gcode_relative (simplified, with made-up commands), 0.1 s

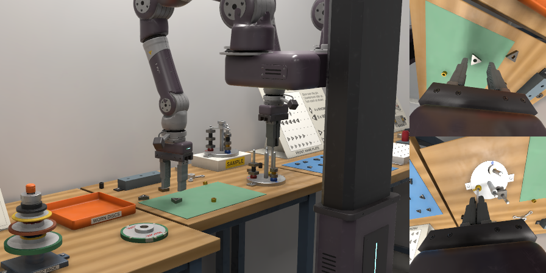R 262 -179 121, 0 0 -100, 0 100 0, 7. L 287 225 52, 1 1 -100, 98 19 1, 45. Base. Camera -811 1201 446, 70 -70 -17, -71 -71 0

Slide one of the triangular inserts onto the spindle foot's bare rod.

T1 G91 G1 X0.4 Y0.8 Z-0.4 A0.0 B0.0 C0.0 S0.0
